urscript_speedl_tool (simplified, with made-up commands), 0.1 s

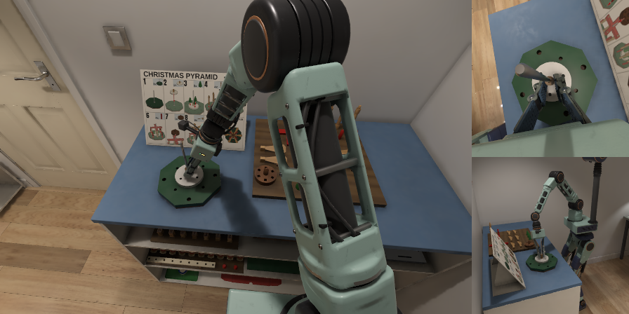R -161 608 487, -45 89 4, 8 0 100, 19. Base. Head 5 48. Camera 681, 0 74 67, 100 0 0

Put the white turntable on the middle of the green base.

speedl(in_tool([-0.001, 0.000, 0.013, 0.00, 0.00, 0.00]), a=5)
rq_move(255)
set_base([0.000, 0.000, 0.00])
set_head([0.00, 0.00])
